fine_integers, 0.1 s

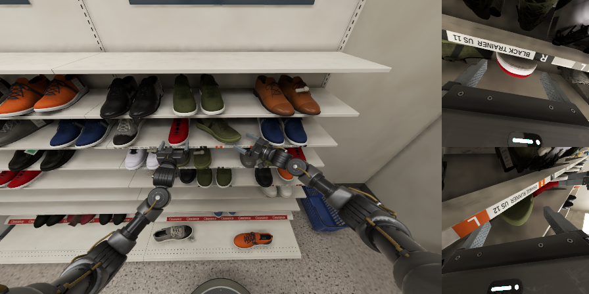R 717 -110 1046, 62 78 0, -78 62 0, 110. L 697 228 1045, 100 2 0, -2 100 0, 110. Base. Head 0 42. Camera 135 0 1529, 74 0 -67, 0 -100 0
71686,-11008,104614,-7002,14517,6989,10956,69749,22825,104516,-195,15682,171,10991,0,0,0,-15,7329

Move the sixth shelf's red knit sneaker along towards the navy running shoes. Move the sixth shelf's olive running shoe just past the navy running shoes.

73890,-8685,104639,-7000,14538,6961,10956,71807,22827,104636,-183,15694,166,10991,-5,2,0,-1,7326
